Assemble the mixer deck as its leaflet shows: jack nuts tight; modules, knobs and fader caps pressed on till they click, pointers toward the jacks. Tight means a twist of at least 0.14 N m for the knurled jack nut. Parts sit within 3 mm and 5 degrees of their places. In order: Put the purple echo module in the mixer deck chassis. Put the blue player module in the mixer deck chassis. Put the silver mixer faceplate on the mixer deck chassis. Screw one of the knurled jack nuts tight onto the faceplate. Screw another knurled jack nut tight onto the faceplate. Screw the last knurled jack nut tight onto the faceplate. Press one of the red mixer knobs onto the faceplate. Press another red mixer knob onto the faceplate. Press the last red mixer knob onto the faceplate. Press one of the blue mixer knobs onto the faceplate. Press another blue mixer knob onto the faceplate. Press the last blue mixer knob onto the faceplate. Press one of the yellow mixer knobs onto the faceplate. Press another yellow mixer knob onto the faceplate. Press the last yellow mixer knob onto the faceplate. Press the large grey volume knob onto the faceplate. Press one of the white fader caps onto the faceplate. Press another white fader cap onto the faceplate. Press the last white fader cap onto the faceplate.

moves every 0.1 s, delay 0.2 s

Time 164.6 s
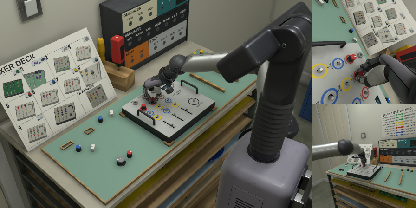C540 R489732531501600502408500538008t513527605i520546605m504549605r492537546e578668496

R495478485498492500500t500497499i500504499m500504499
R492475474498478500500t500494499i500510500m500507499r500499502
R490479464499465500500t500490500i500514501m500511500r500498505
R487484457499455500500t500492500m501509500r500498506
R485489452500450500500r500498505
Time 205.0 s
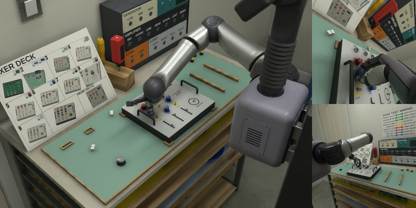C540 R487731516506600503489497599009t511529604i520550605m505551605r491537547e541660536

Rt503514495i498494498
hold
hold
hold
R500501499t501512496m500494497
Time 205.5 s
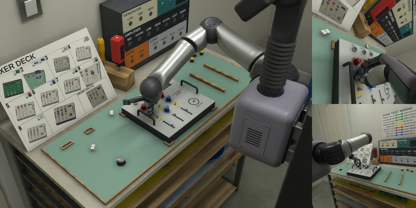C540 R487731516506600503499497600008t512529604i519550605m505550605r491537547e540661535

R500504499
R500508499e499508501
R501512499
R501516499t501513495i499493497m500493497
R501516499t501515494i499492497m500492497
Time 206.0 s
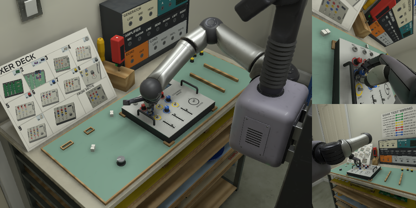C540 R487732516506600503499497600008t513529604i519550605m505550605r491537547e539661535

R501513499t502517493m500491497
R501504499
R501496499
R501495499
hold
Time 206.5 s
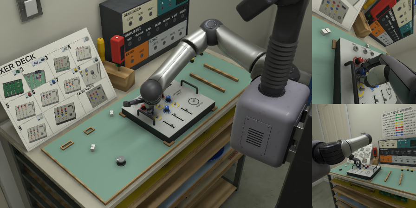C540 R487733516505600504499496600007t513530604i520550605m505551605r491537547e539662535

hold
Rt500512496i499495498m500494497
Rt501514495i499494498m500493497
Rt501516495i499493498m500492497
Rt500508498i499496499m500496499
R500499499t500500499i499500500m500499500
R500498499t500498500i500501500m500501500
R500494499t500497500i500503500m500503500
R501488498499497502500t500497500i500504500m500504500e505487501
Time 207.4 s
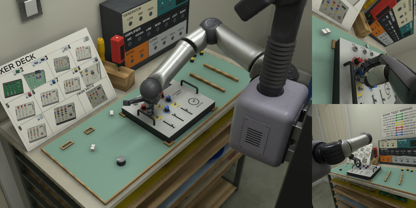C540 R487732516506600503499497600010t513528604i520551605m505552606r491537547e540661535

R501482499498492505500t500494500i500506500m500506500r500499502e513479505
R502480499497483506500t500494500r500499504e521478510
R501482500497474504500r500499504e525483513
R501487499498473502500t499498500r500499505
R500492499m500500499
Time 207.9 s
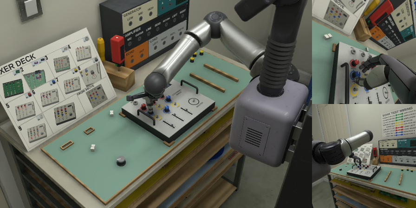C540 R487727515501600501488499599024t513522604i520558605m505558606r491536550e543656536

R500496499500491500500r501499503
Rt500499500r501499502
hold
hold
R500503500500513500500t500499500i500501500m500501500
